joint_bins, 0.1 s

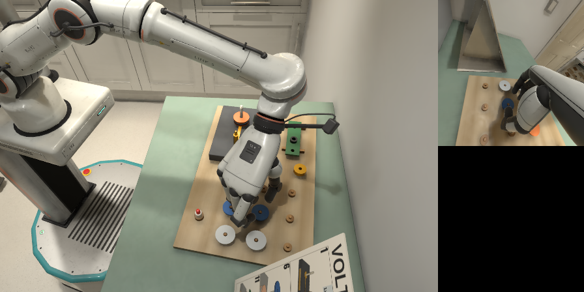R joints -3 53 56 -68 100 98, 774 -112 40, 15 -7 -99, -39 -92 0, 25, tips 23 34 155, 23 99 157, 9 62 105, -14 57 94, -30 56 85. Torso joints 501. Camera 829 -446 670, -25 59 -77, 94 33 -5

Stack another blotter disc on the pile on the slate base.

128 130 127 128 127 129 46 128 128 128 128 128 128 128 128 128 128 128 128 128 128 128 128
